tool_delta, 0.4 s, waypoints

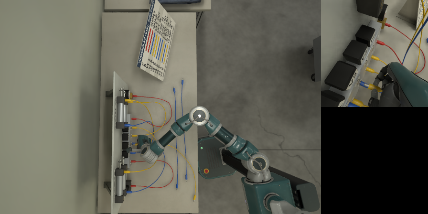R -145 1217 -142, -37 85 -36, 3 40 91, 0, tips 16 36 106, 18 57 108, 6 45 62, -10 43 56, -20 38 54. Camera 1320, 0 100 7, 100 0 0

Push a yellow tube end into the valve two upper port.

R505499503498496505499t504521487i505480485m500500500r500500500l501500500
